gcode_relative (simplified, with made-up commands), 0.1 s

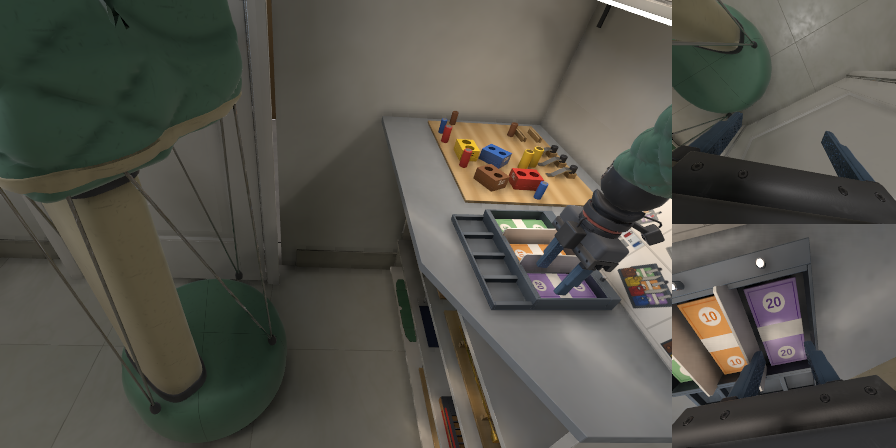R 324 -761 826, -11 11 -99, -73 -68 0, 55. L 13 352 656, 0 0 -100, 0 100 0, 110. Base. Camera -295 -707 1306, 61 44 -65, 63 -77 7

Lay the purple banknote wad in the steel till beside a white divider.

T1 G91 G1 X7.0 Y2.0 Z9.7 A0.0 B0.0 C0.0 S55.2
